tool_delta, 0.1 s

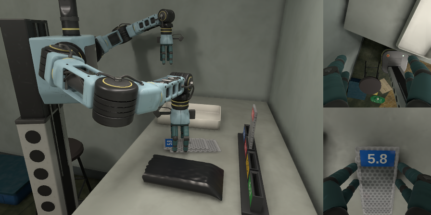R 63 391 718, 0 100 0, -2 0 100, 73, tips 19 -44 131, 19 45 131, -19 45 131, -19 -45 131. L 24 167 1215, 0 100 0, 9 0 -100, 112, tips 19 66 131, 19 -66 131, -19 -66 131, -19 66 131. Base. Camera 412, 0 34 94, 100 0 0

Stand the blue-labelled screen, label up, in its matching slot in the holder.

R500500495500500500485t500506500i500492500m500489500r500509500 L500500500 B500500500
